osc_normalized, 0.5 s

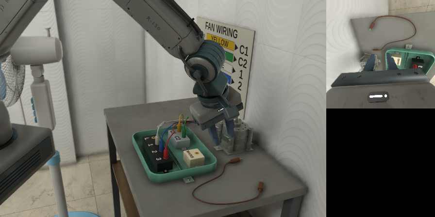R 204 -594 137, 32 -22 -92, -50 78 -37, 33. Base. Camera -452 -597 491, 89 22 -40, 24 -97 0

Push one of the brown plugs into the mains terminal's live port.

[-0.052, -0.342, -0.161, 0.293, -0.316, -0.350, 0.39, 0.000, 0.000, 0.000]
